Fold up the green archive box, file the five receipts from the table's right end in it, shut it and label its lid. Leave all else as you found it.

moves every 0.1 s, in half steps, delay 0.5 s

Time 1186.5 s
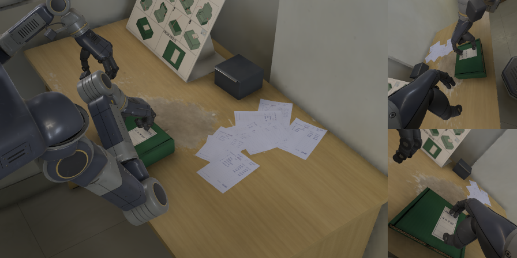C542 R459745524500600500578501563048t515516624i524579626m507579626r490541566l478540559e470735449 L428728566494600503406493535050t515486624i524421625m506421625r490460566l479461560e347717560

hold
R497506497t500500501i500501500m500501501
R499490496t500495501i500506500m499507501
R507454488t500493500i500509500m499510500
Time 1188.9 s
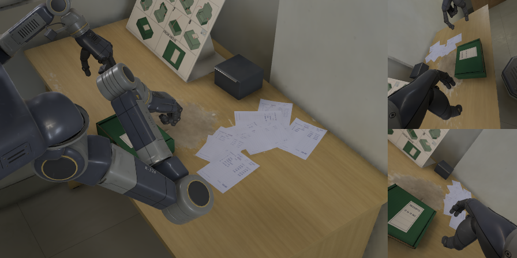C542 R477723503502600501578498563060t515509624i524584625m506585626r490541566l478540559e495717435 L428729566494600503406493535050t515486624i524421625m506421625r490460566l479461560e347717560

hold
hold
hold
hold
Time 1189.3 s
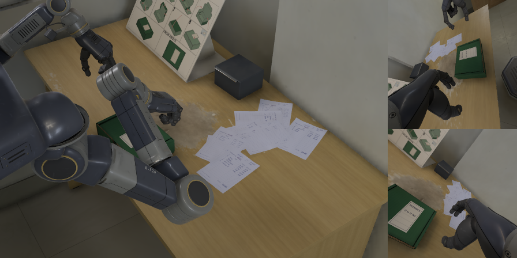C542 R477723503502600501578498562060t515509624i524584625m506585626r490541566l478540559e495717435 L428729566494600503406493535050t515486624i524421625m506421625r490460566l479461560e347717560

done
